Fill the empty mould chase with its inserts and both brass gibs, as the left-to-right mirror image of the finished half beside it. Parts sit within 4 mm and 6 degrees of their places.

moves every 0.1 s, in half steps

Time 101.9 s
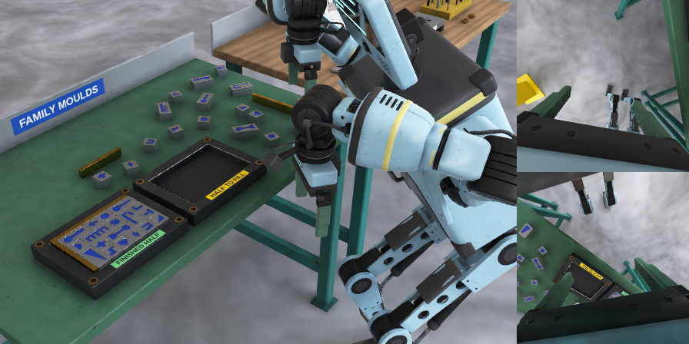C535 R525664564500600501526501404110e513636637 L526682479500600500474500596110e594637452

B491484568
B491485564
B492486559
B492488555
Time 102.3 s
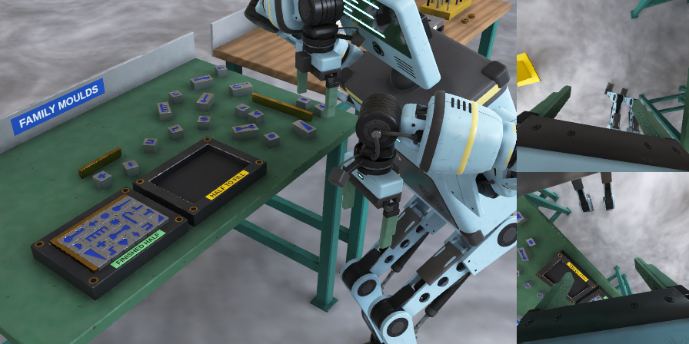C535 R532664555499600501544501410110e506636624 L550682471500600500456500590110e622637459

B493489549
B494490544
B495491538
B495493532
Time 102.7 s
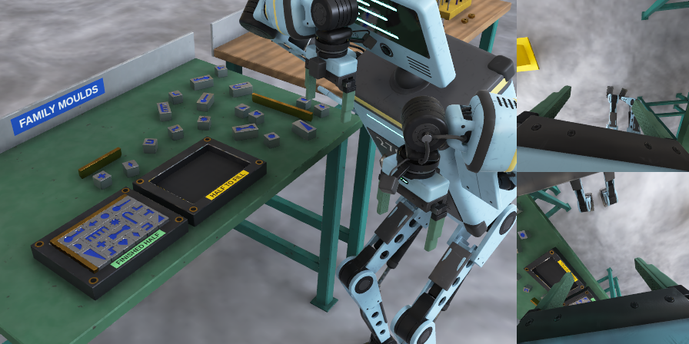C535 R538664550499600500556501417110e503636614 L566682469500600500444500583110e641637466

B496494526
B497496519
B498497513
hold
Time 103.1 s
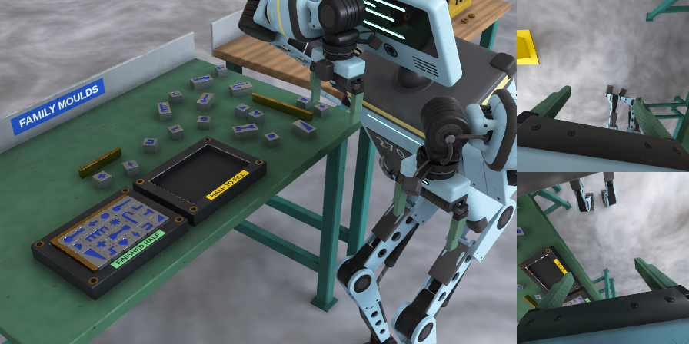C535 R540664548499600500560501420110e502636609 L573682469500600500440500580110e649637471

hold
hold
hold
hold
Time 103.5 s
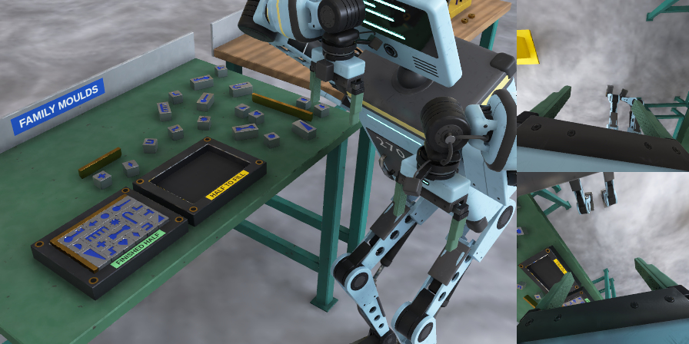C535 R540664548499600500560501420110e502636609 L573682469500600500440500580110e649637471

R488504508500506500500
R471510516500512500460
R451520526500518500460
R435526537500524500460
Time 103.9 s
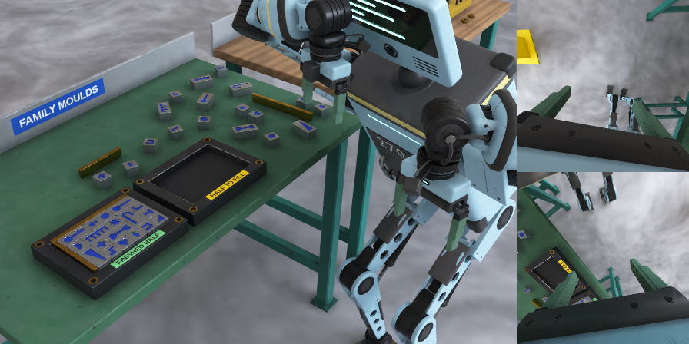C535 R534667551499600500553501415095e498638614 L573682469500600500440500580110e649637471

R419534554500526500460e458528573
R408540564500524500468e458534589
R404544571500524500500e460542594
R406544576502526501500e466546595
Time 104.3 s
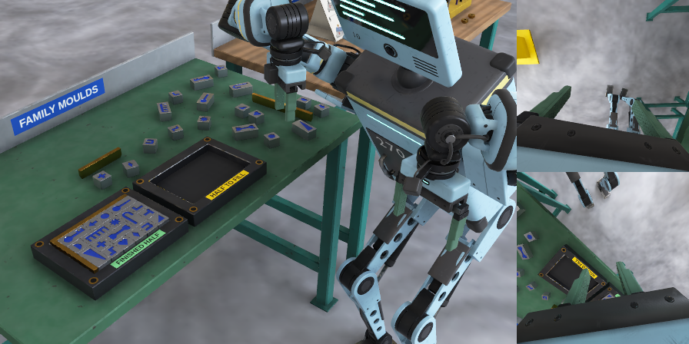C535 R512676566499600500533500406048e489646633 L573682469500600500440500580110e649637471

R413546582502526501500e475548599
R420548585500524500500e484550598
R425548589500524500500e494550600
R431550594502526501500e503550600
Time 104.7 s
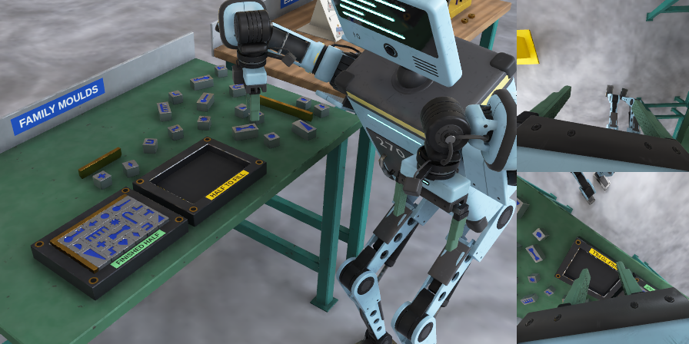C535 R495687585500600500514500401048e486657655 L573682469500600500440500580110e649637471

R439552597502526501500e511554602
R445552603500524500500e521556599
R454552607500524500500e532556600
R462552608502526501500
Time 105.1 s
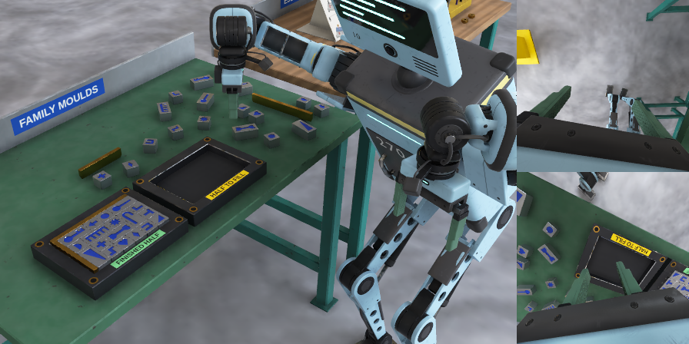C535 R485697605500600500498500400048e490670678 L573682469500600500440500580110e649637471

R471552610502526501500
R476552612500524500500
R484552613500524500500
R491552617502526501500
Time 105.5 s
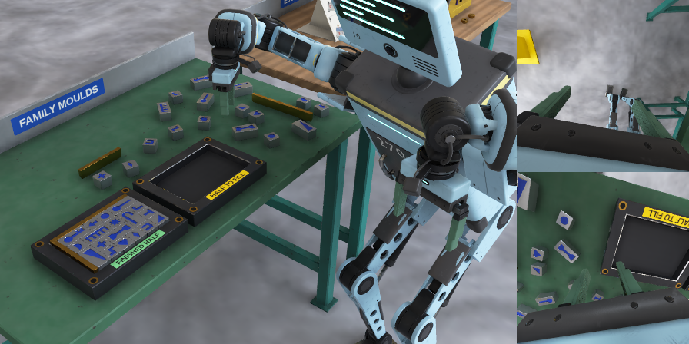C535 R479711633500600500476500403048e504682698 L573682469500600500440500580110e649637471

R500550616502524501500
R507550615500524500500
R514550616500526500500e606526561
R517548617503526499500e616498554 Le499498502
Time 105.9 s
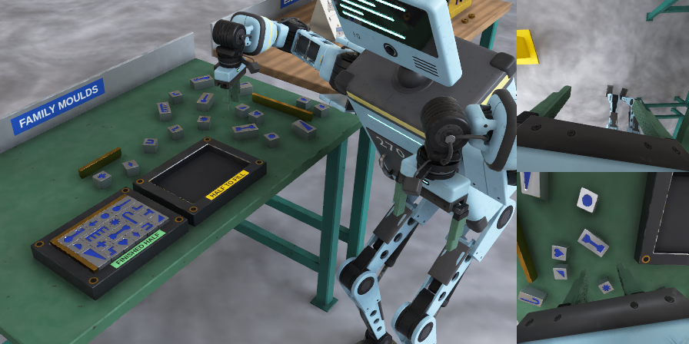C535 R481722659500600499458499409048e526692713 L573682469500600500440500580110e649637471

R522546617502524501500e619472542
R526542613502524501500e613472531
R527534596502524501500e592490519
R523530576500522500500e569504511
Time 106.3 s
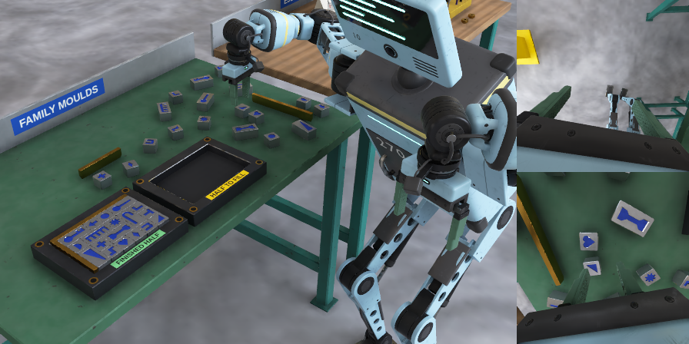C535 R486731681500600500442500419048e550687720 L573682469500600500440500580110e649637471

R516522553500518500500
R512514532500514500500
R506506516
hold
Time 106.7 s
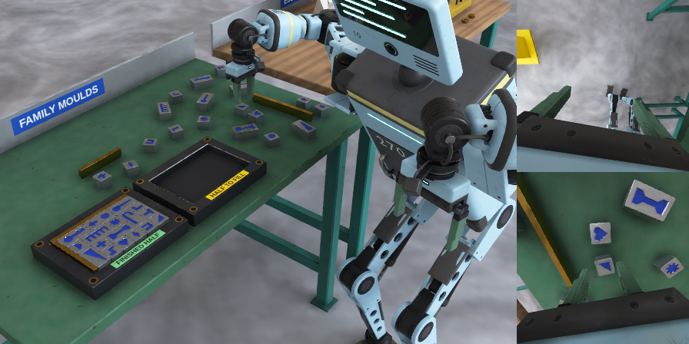C535 R488733688500600499435500424048e558688721 L573682469500600500440500580110e649637471

hold
hold
hold
R494498513500492500500
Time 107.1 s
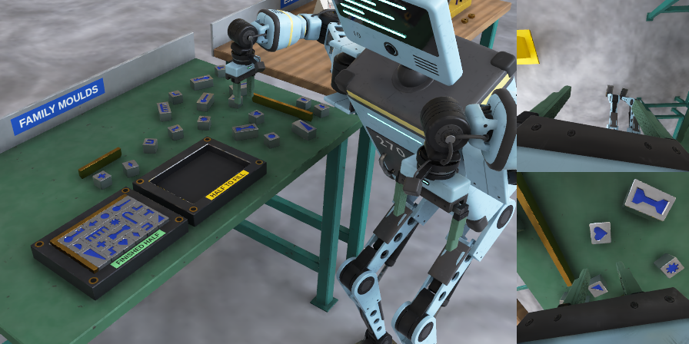C535 R488733688500600500436500423048e558688721 L573682469500600500440500580110e649637471

R487496529500484500500
R483496538500476500500
R481498542502472501500e498504499
R481500537502476501500
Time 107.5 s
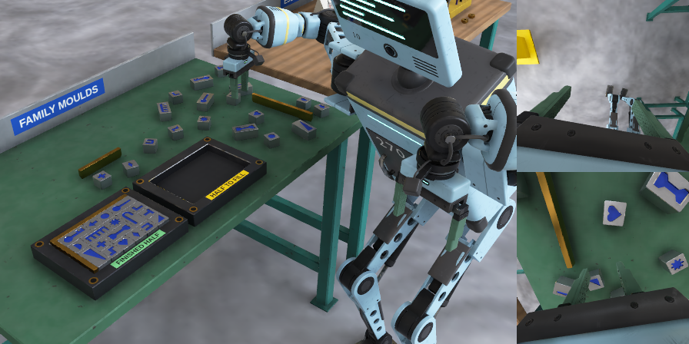C535 R485733695500600500449500414048e557688721 L573682469500600500440500580110e649637471

R485500528500484500500
R493500516500492500500
hold
R500500500
hold
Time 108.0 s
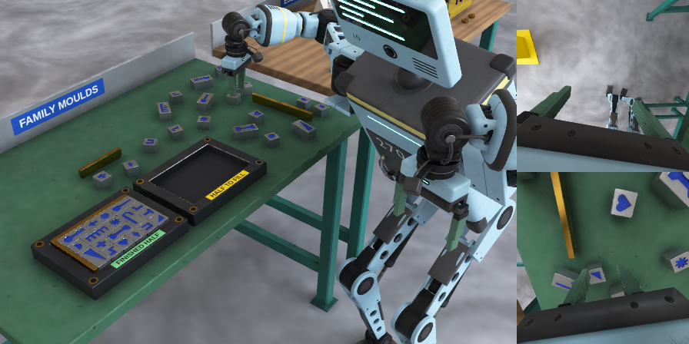C535 R483733699500600500456500410048e557688721 L573682469500600500440500580110e649638471

R500500500500502500500
R498498505500518500500
R496498509500540500500e496502500
R495500511500560500500e496504500
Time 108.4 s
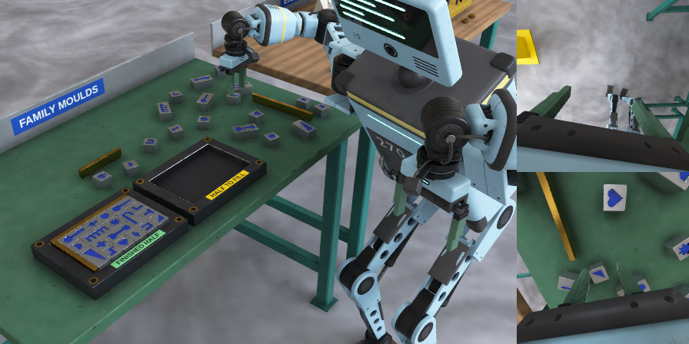C535 R482732701500600500438500421048e556688721 L573682469500600500440500580110e649637471

R495500511499576502500
R497500512502582501500e498498499
R496498514500582500500e500500500
R494500513499582502500
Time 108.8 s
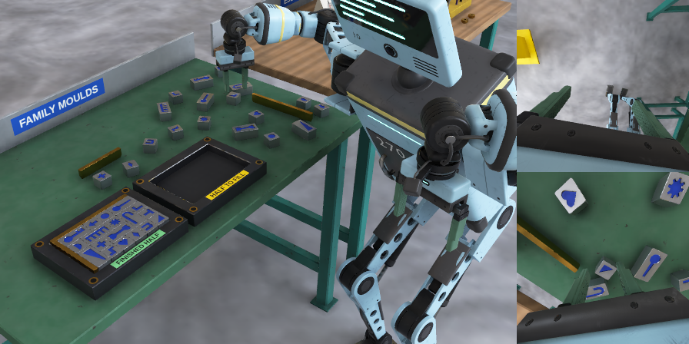C535 R481733703500600500406500465048e556688721 L573682469500600500440500580110e649637471

R495500511499582502500e500498500
R495500511500580500500e500500500
R495500511500574500500e500498500
R495502511500558500500e500498500
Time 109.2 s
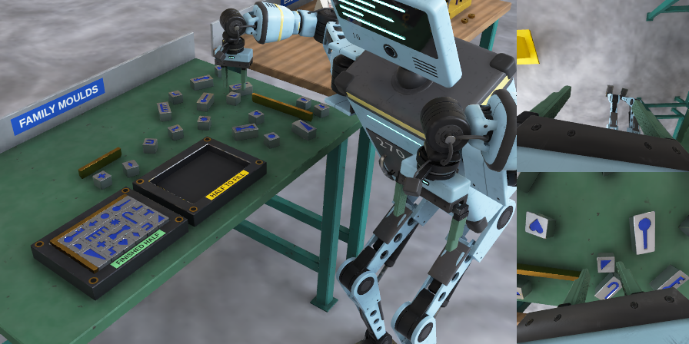C535 R480733706500600500404500529048e556687721 L573682469500600500440500580110e649637471

R495502511500542500500e496502500
R497500507500522500500
R499500502
hold
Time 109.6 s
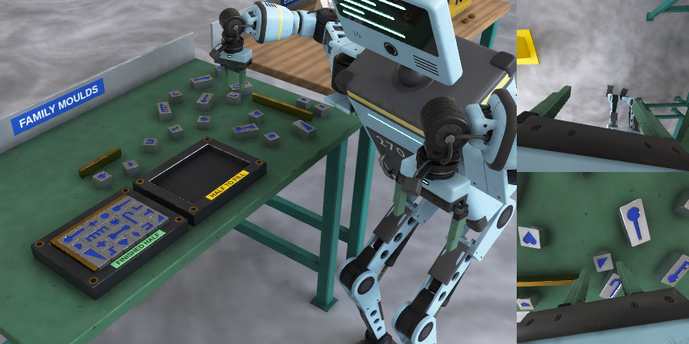C535 R480733707500600499410500543048e556687721 L573682469500600500440500580110e649637471

hold
R498514499
R498528499
R498534499
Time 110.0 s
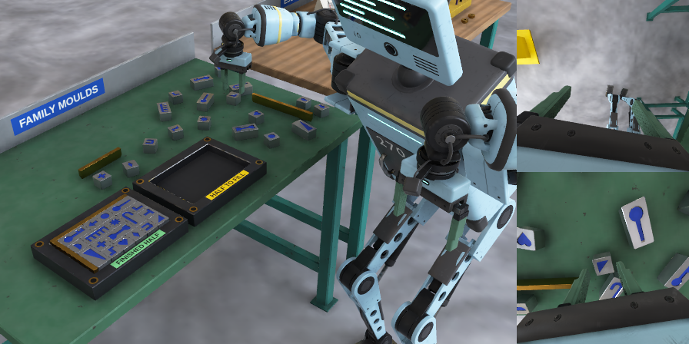C535 R479737707500600500409500542048e556687721 L573682469500600500440500580110e649637471

R498532499
R500522500
R500512500500500500460
R500504500500500500460
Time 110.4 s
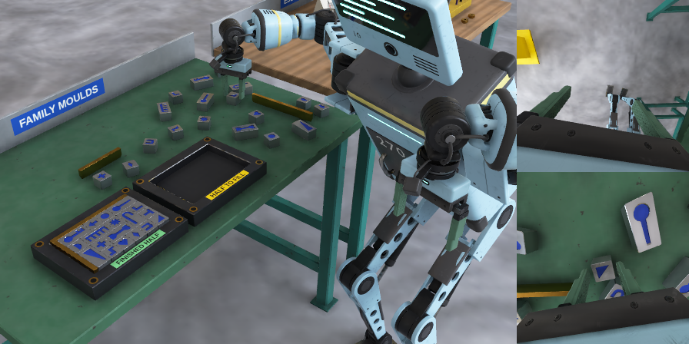C535 R479741707500600500409500542047e556688721 L573682469500600500440500580110e649637471

R500500500500500500460
R500500500500500500465
R500498500
R500484500e498504499
R499466497e500502500
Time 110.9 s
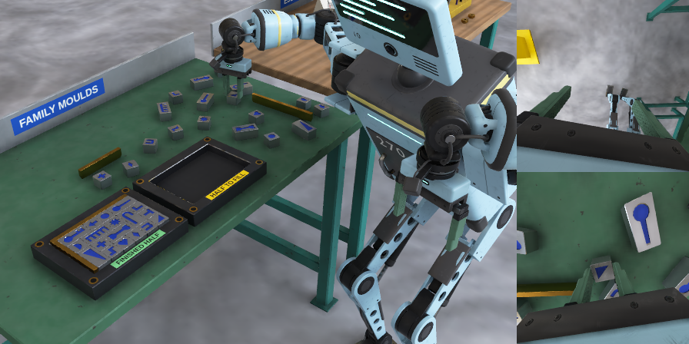C535 R479740707500600500409500542035e556688721 L573682469500600500440500580110e649637471

R498444490500502500500e494494499
R495428476e487472499
R489440436500504500500e471464496
R483460396500506500500e450478493
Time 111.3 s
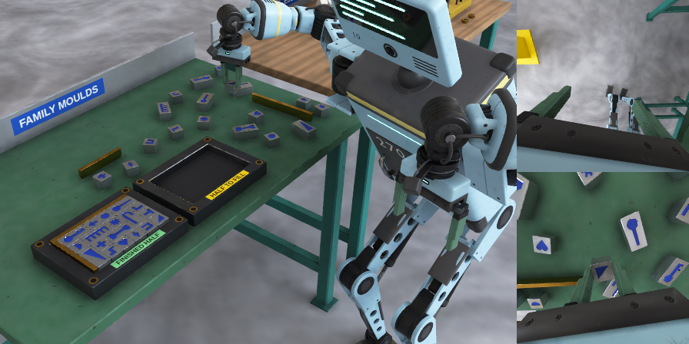C535 R479728703500600500410500544035e552683721 L573682469500600500440500580110e649637471

R481480377500506500500e435494488
R480490373e426502484
R482496374498504499500
R480496373500506500500
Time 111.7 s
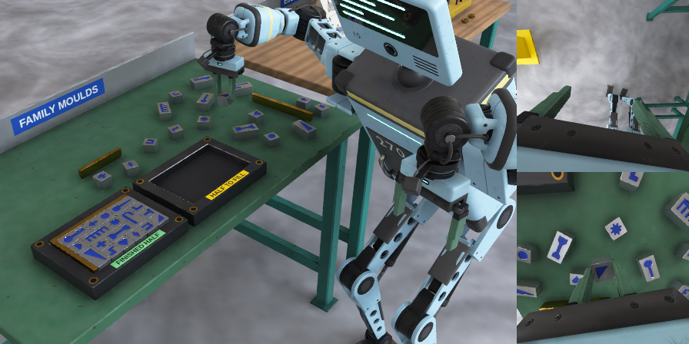C535 R474724672500600500412500548035e536683717 L573682469500600500440500580110e649637471

R480498373500506500500
R480496373498506499500
R482496374498506499500
R482500374500506500500
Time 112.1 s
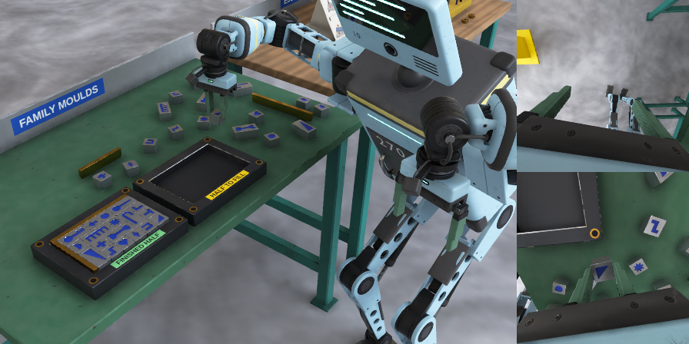C535 R470724648500600500414501551035e514684706 L573682469500600500440500580110e649637471

R482500374499506502500
R480500373499506502500
R480502373500504500500e418510404
R482502374500504500500e428504397
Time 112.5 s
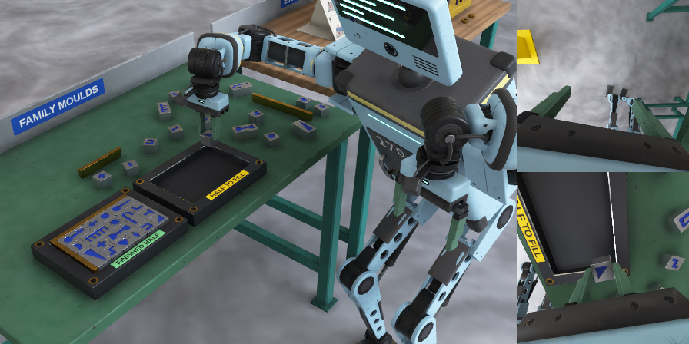C535 R466725616501600500417500555035e494687686 L573682469500600500440500580110e649637471

R481500375499506502500e438502393
R481502375499506502500
R481504375500504500500
R482504378500504500500
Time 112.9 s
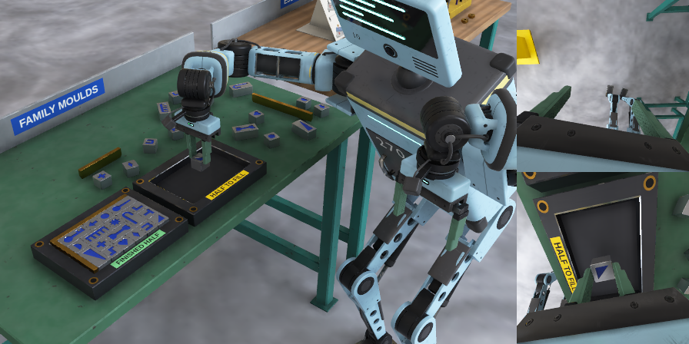C535 R462725589501600500419500559035e481688661 L573682469500600500440500580110e649637471

R484504394497506501500
R487502417497506501500
R490500445499504502500
R491500465
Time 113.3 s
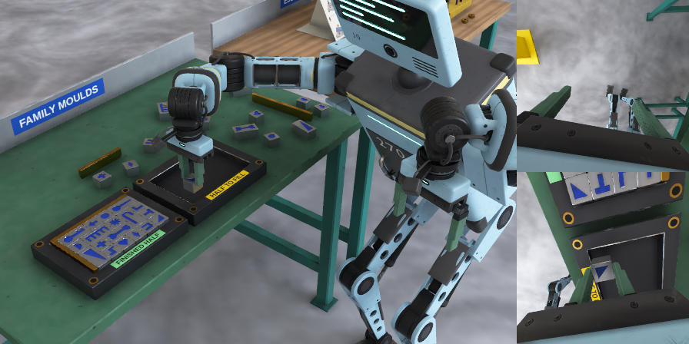C535 R459726569500600500421500562035e478688643 L573682469500600500440500580110e649637471

R495500482
hold
hold
hold
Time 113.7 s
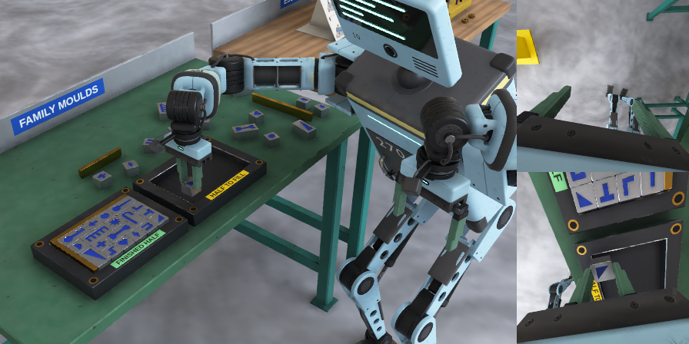C535 R458726567500600500421500562035e478688640 L573682469500600500440500580110e649637471

hold
R503506503
R505516504
R503528503
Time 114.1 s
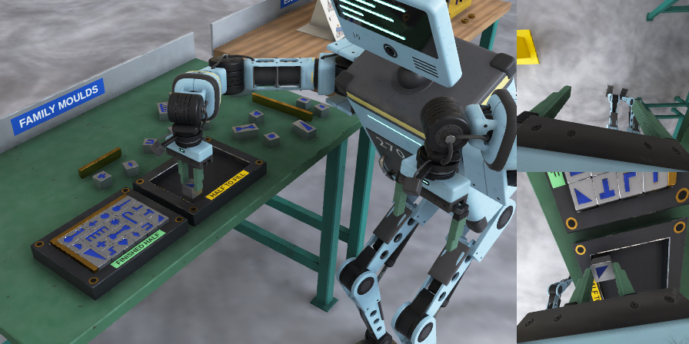C535 R459728568500600500421500562035e478689641 L573682469500600500440500580110e649637471

R499536502
R499532497
R501522494
R503512493
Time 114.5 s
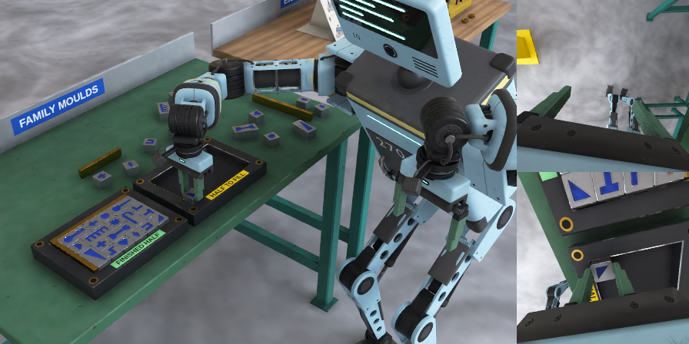C535 R459735567500600500421500562035e478692641 L573682469500600500440500580110e649637471

R502506495
R500500496
R499502497500500500510
R501502498500500500508
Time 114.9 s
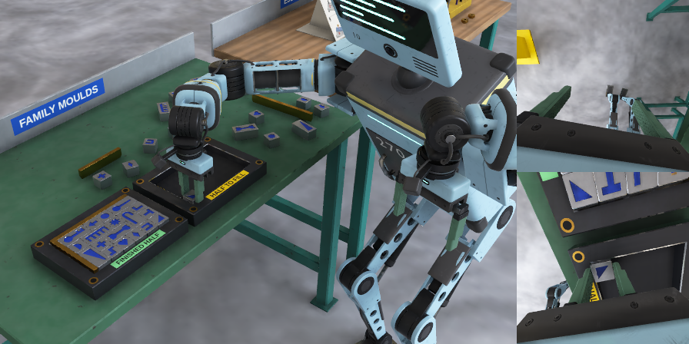C535 R459736566500600500421500562043e478693641 L573682469500600500440500580110e649637471

hold
R500500500
R500498500
R499486502
R498474505500498500500
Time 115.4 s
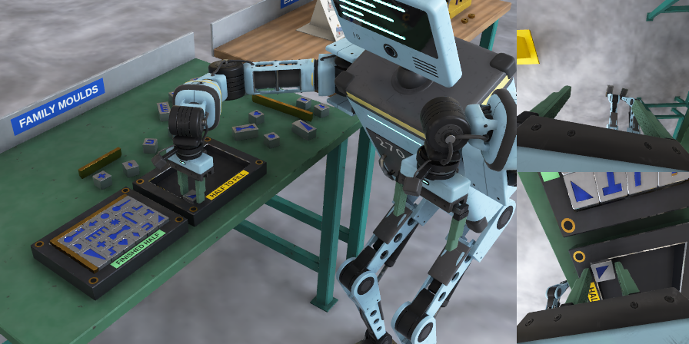C535 R459736566500600500421500562043e478692641 L573682469500600500440500580110e649637471

R492470518500482500500
R482474536500462500505
R468480560500440500500e504484550
R457486581500424500500
